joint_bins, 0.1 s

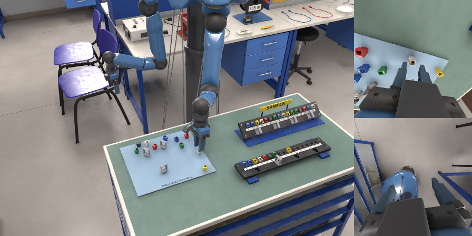R joints 44 -13 124 0 -111 -19, 271 -400 -7, 0 0 -100, -42 -91 0, 94. L joints 21 18 102 0 -113 132, 513 384 68, 10 4 -99, 45 89 8, 32. Torso joints 697. Base. Camera 1506 953 1148, -64 -45 -62, -56 83 -3

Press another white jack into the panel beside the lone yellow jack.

128 128 128 128 128 128 255 128 128 128 128 128 128 86 128 128 128 128
